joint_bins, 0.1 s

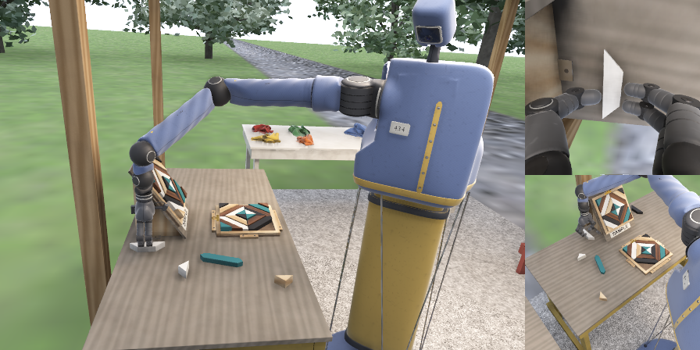R joints 79 81 -105 79 -64 2 49, 575 -847 882, 0 0 -100, 76 65 -1, 33, tips 0 -29 159, 15 26 160, -15 27 160. Torso joints 863. Base. Camera 1479 120 1659, -83 -44 -35, -49 87 6

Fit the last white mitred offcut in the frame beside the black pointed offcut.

126 128 128 128 131 127 128 54 128 128 128 128 128 128 128 128 128 128 128 128 128
